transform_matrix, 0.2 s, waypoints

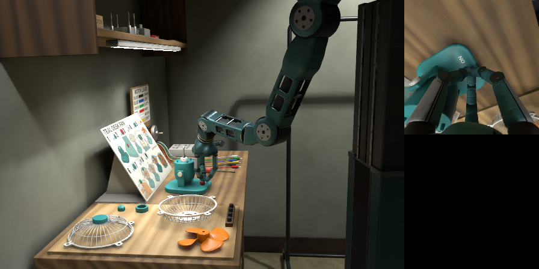R 386 -355 48, 3 -2 -100, -25 97 -3, 0, tips 0 -10 154, 6 4 152, -6 3 151. Base. Camera 383 1102 495, 1 -98 -19, -100 0 -3
matrix: -0.969 -0.245 0.030 0.386 -0.246 0.969 -0.020 -0.355 -0.024 -0.027 -0.999 0.048; gripper: 0.000; thumb: 0.000 -0.010 0.154; index: 0.006 0.004 0.152; middle: -0.006 0.003 0.151
base: 0.000 0.000 0.000

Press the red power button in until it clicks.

matrix: -0.969 -0.246 -0.001 0.377 -0.246 0.969 0.002 -0.349 0.001 0.003 -1.000 0.034; thumb: 0.000 0.000 0.149; index: -0.002 -0.001 0.148; middle: 0.002 -0.001 0.148
